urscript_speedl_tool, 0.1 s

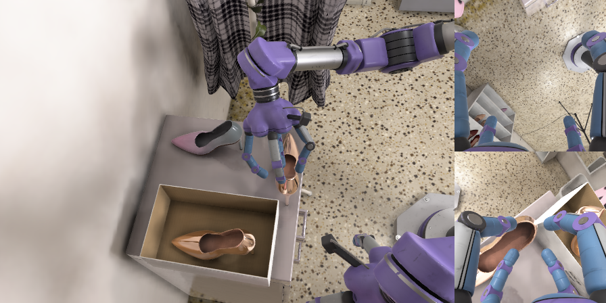R 27 898 404, 13 75 -64, -99 13 -5, 65, tips 0 -43 179, 42 0 179, 0 42 179, -42 0 179. L 166 757 78, 0 100 0, -7 0 100, 195, tips 0 110 179, 110 0 179, 0 -110 179, -110 0 179. Camera 1949, -10 89 45, 99 12 0

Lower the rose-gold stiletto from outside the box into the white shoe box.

speedl(in_tool([0.008, -0.027, 0.056, 0.00, 0.00, 0.00]), a=5) # right
rq_move(170) # right
set_thumb([0.000, 0.000, 0.000]) # right
set_index([0.000, 0.000, 0.000]) # right
set_middle([0.000, 0.000, 0.000]) # right
set_ring([0.000, 0.000, 0.000]) # right
speedl(in_tool([0.000, 0.000, 0.000, 0.00, 0.00, 0.00]), a=5) # left
rq_move(0) # left
set_thumb([0.000, 0.000, 0.000]) # left
set_index([0.000, 0.000, 0.000]) # left
set_middle([0.000, 0.000, 0.000]) # left
set_ring([0.000, 0.000, 0.000]) # left
